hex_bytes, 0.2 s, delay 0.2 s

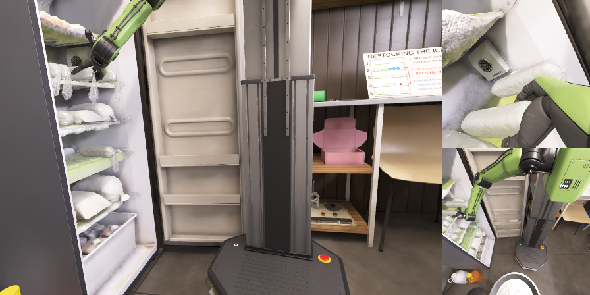R -578 -150 1021, -93 36 10, 12 3 99, 57, tips 15 10 125, 21 82 125, 4 83 126, -12 90 121. Base. Camera 882, -1 19 98, 100 5 0

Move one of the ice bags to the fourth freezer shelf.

7B67FF7A98057F58166788008008008008008008008008008007E6801800800800
